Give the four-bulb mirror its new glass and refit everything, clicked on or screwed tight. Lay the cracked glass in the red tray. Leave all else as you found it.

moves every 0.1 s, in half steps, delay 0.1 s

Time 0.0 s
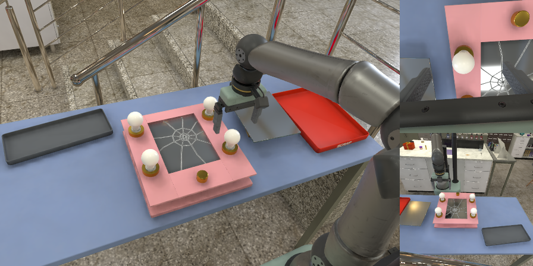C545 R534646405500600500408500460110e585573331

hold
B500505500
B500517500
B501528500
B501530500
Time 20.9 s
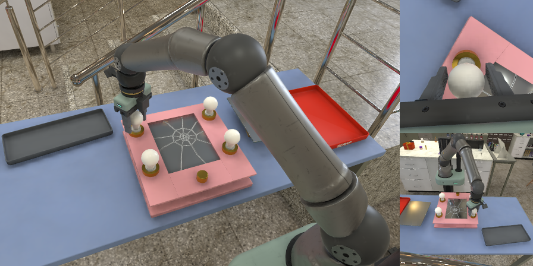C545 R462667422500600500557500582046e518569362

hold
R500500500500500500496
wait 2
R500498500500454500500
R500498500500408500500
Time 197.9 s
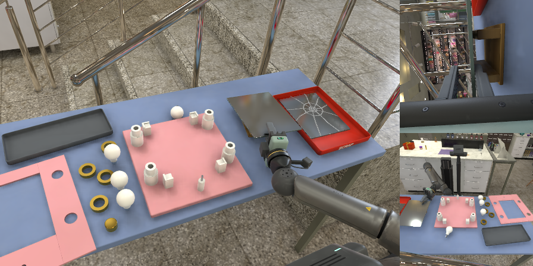C545 R569673434498508600503600492009e638658316

R500508500
R500504500
hold
hold
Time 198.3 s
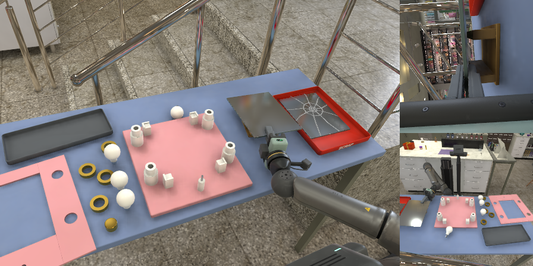C545 R569674434497508600503600492006e638658316

R500498500500500500495
hold
hold
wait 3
R500480500
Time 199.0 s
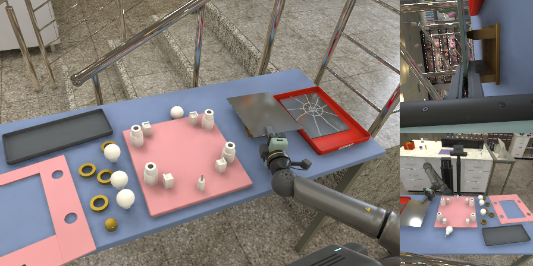C545 R569674434497509600502600491005e638659316

R500462500
R499446497
R497438497e496498494
R483426488504500500500e490494498
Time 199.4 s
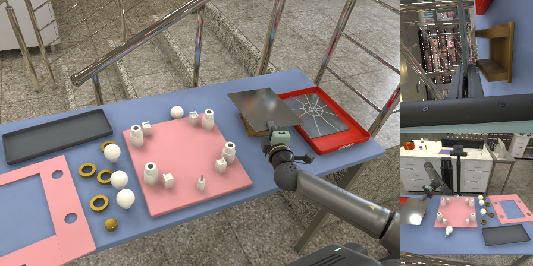C545 R569664434498511599503599489005e637657314

R463422480e482488501
R441440466504498502500e474482504
R425466457504496502500e472480505
R416484451504496502500e466478507
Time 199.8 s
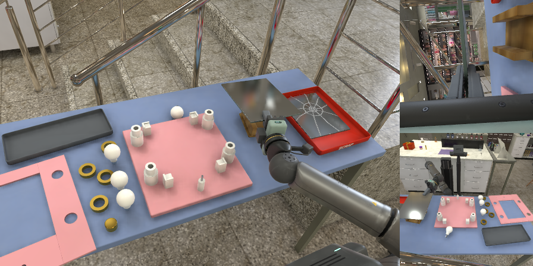C545 R559653428497512599502599488005e633655314

R415494450502496501500e464478508
R415496450e459476509
R415498450504496502500e457476510
R415498450503496503500e452476510
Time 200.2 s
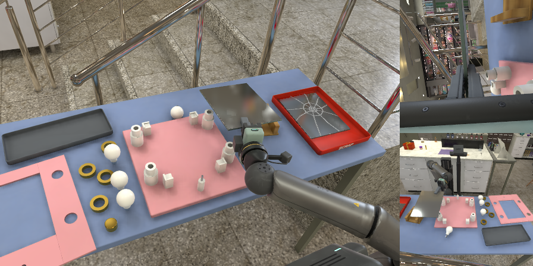C545 R538652416494513599502599487005e622648317

R416498451e448478510
R415496450502496501500e444478509
R415496450502496501500e442478508
R415498450e440480509
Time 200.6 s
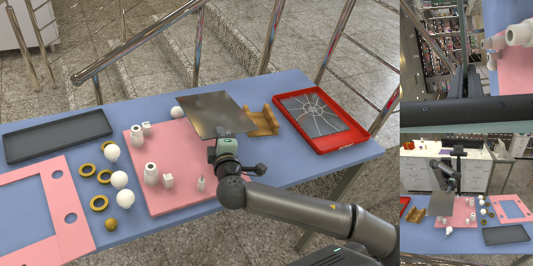C545 R522652406493514599501599486005e613644318

R415502450502496501500
R422514454
R434528461504498502500
R459538478
